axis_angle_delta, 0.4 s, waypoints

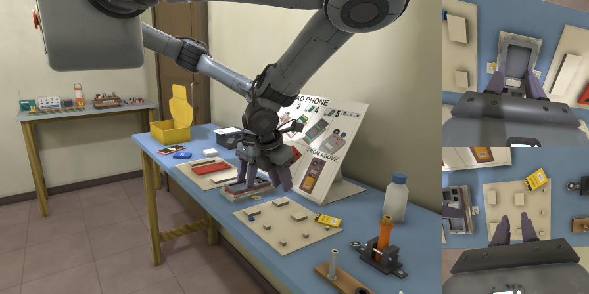R 401 -209 1051, 39 4 -92, 10 -100 0, 26. L 427 -1 977, -17 0 -99, 2 100 0, 43. Base. Camera -99 -756 1382, 47 83 -30, 86 -50 -2

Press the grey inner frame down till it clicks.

right position: 0.4 -0.8 -0.1; rotation: -0.22 -0.47 -0.86 1.7; gripper: 3.6
left position: -0.1 1.0 0.5; rotation: 0.02 0.05 -1.00 12.1; gripper: 2.0
base: 0.0 0.0 0.0
